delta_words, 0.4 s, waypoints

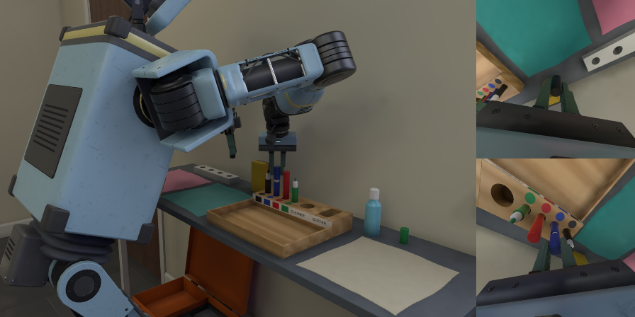R 118 323 1213, 2 98 17, -100 0 9, 19. L -19 301 1410, 18 98 -2, 9 0 100, 19. Base. Camera 452, 0 23 97, 100 0 0

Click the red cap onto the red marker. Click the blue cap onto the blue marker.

R down 10 tipaway 0 close 10 L right 0 tipaway 0 close 10
